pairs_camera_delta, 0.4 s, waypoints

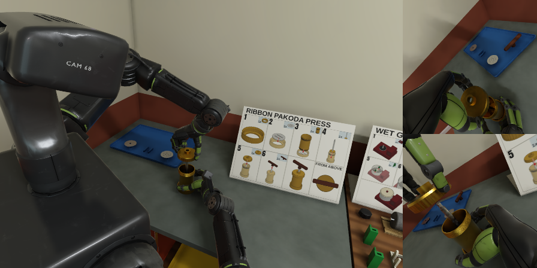R -56 176 940, -83 6 55, 48 -42 77, 77, tips 15 0 124, 23 93 126, 6 93 125, -10 40 66, -21 39 59. L -50 66 878, -6 87 50, 81 33 -48, 63, tips 15 -9 124, 24 -87 125, 6 -86 125, -10 -42 56, -22 -41 51. Base. Camera 669, 5 -86 -50

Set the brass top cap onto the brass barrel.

R: position x=+2 y=-1 z=+0 grip=-10 thumb thumb_x=+0 thumb_y=+5 thumb_z=+0 index index_x=+0 index_y=-4 index_z=+0 middle middle_x=+0 middle_y=-5 middle_z=+0 ring ring_x=+0 ring_y=+0 ring_z=+0 little little_x=+0 little_y=+0 little_z=+0 | L: position x=-1 y=+6 z=+3 rotation rx=+0.2 ry=+0.2 rz=-0.3 grip=-15 thumb thumb_x=+2 thumb_y=-27 thumb_z=-4 index index_x=-1 index_y=+14 index_z=-1 middle middle_x=+0 middle_y=+15 middle_z=-3 ring ring_x=+0 ring_y=+0 ring_z=+1 little little_x=+0 little_y=+0 little_z=+0 | base forward=+0 left=+0 turn_left=+0.0
